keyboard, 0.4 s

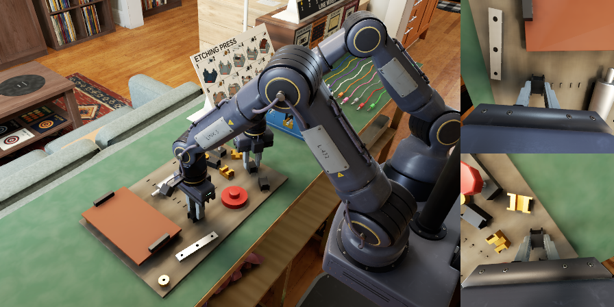R 75 738 849, 0 100 0, 95 0 30, 26. L -85 739 654, 0 100 0, -70 0 72, 25. Base. Camera 773, 1 64 77, 100 -1 0

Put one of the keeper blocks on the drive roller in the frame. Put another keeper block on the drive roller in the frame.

R> r11 x26 L> a1 r12 x24
